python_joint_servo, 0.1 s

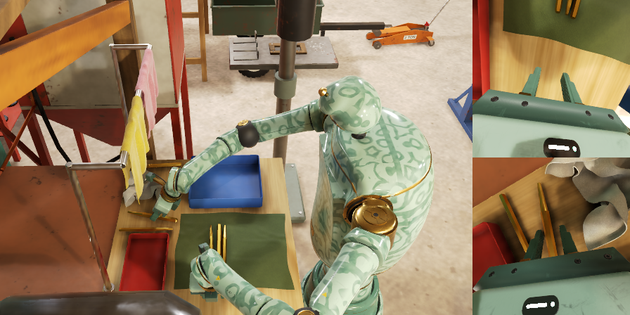R joints 75 11 -77 59 65 -85 89, 673 -106 21, 48 -12 -87, -22 -97 1, 33. L joints 93 59 -97 106 120 -82 -21, 462 248 79, -1 -26 -97, -100 0 1, 40. Torso joints 329. Base. Camera 403 972 1235, -1 -75 -66, -100 1 0
right.servo_j([1.305, 0.186, -1.345, 1.026, 1.129, -1.489, 1.560])
right.gripper.move(0.033)
left.servo_j([1.627, 1.022, -1.700, 1.847, 2.091, -1.439, -0.368])
left.gripper.move(0.040)
torso.move(0.329)
base.move(0.000, 0.000, 0.000)

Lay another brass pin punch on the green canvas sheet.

right.servo_j([1.300, 0.176, -1.347, 0.998, 1.114, -1.460, 1.543])
